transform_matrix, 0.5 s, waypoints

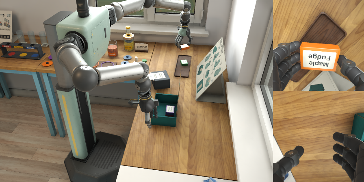R 502 -246 956, 15 3 -99, -14 99 1, 54, tips 0 -36 145, 23 34 147, 0 35 147, -23 35 147. L 500 670 931, 4 -6 -100, 76 65 -1, 65, tips 0 43 145, 23 -40 147, 0 -40 147, -23 -40 147. Base. Camera 794 -1232 1913, -28 75 -60, 95 32 -3
right matrix: -0.977 -0.144 0.154 0.502 -0.142 0.989 0.029 -0.246 -0.157 0.007 -0.988 0.956; gripper: 0.054; thumb: 0.000 -0.036 0.145; index: 0.023 0.034 0.147; middle: 0.000 0.035 0.147; ring: -0.023 0.035 0.147
left matrix: -0.648 0.761 0.044 0.500 0.758 0.649 -0.061 0.670 -0.075 -0.006 -0.997 0.931; gripper: 0.065; thumb: 0.000 0.043 0.145; index: 0.023 -0.040 0.147; middle: 0.000 -0.040 0.147; ring: -0.023 -0.040 0.147
base: 0.000 0.000 0.000

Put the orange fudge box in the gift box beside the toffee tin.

right matrix: -0.977 -0.144 0.154 0.502 -0.141 0.989 0.031 -0.246 -0.157 0.008 -0.988 0.956; index: 0.023 0.035 0.147
left matrix: -0.830 0.555 0.055 0.495 0.553 0.832 -0.049 0.486 -0.073 -0.010 -0.997 0.939; gripper: 0.051; thumb: 0.000 0.036 0.144; index: 0.023 -0.037 0.147; middle: 0.000 -0.035 0.147; ring: -0.023 -0.035 0.147
